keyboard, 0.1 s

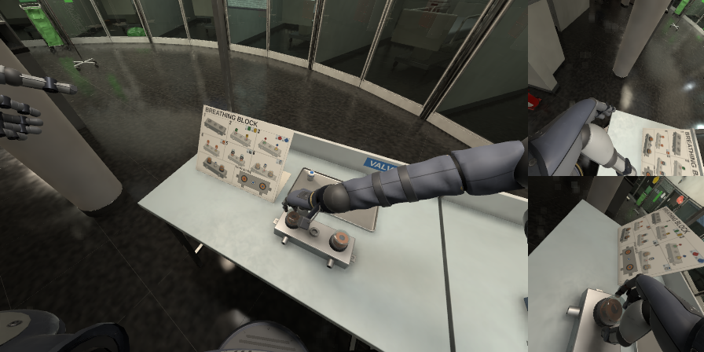R 102 569 347, 1 100 0, -66 1 75, 39, tips 15 10 124, 15 83 126, 7 44 75, -10 40 66, -21 39 60. L -364 152 311, 35 65 67, 90 -43 -6, 96, tips 15 12 123, 21 -106 124, 4 -106 125, -13 -107 122, -28 -104 102. Base. Camera 661, 0 73 68, 100 0 0

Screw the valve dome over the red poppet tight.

R> q6
